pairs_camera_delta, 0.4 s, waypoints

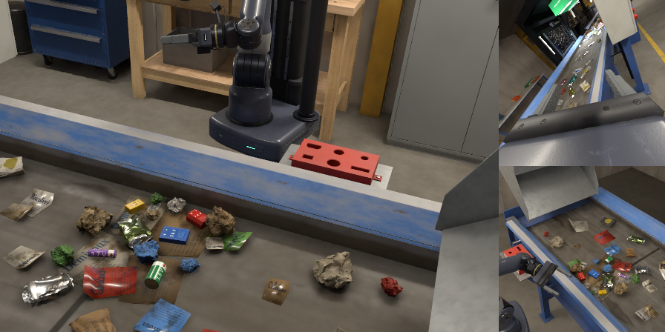R -224 -351 1551, -100 7 3, 1 -25 97, 88. Camera 914, 5 -84 -54

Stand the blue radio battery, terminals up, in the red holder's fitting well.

position x=+3 y=+59 z=-67 rotation rx=-23.7 ry=+19.3 rz=-4.7 grip=-30
